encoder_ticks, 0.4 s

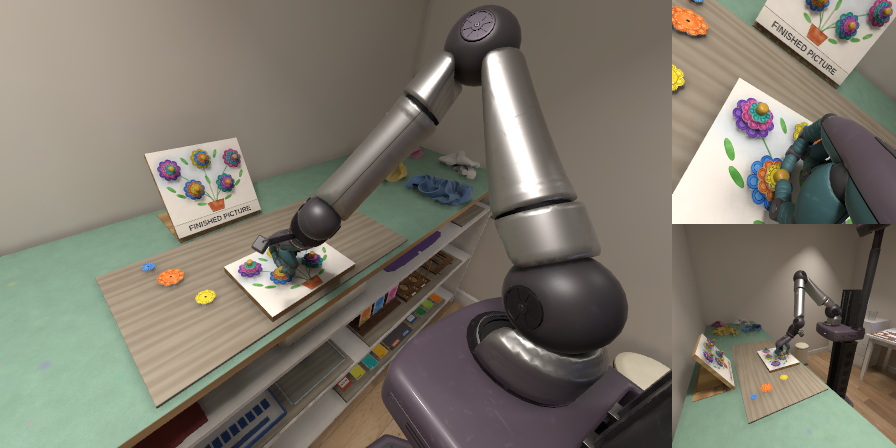R joints 14 49 45 119 -121 39 116, 494 167 46, 0 0 -100, 99 10 0, 1, tips 16 34 107, 18 57 109, 7 45 62, -10 43 56, -22 41 51. Torso joints 743. Base. Camera -3 366 542, 69 -47 -56, -51 -86 9
2212,2601,2561,3407,676,2492,3365,1,16,34,107,18,57,109,7,45,62,-10,43,56,-22,41,51,743,0,0,2048

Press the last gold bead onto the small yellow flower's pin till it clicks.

2216,2571,2569,3410,714,2477,3342,20,15,18,106,16,75,107,7,44,67,-10,41,59,-21,41,52,743,0,0,2048
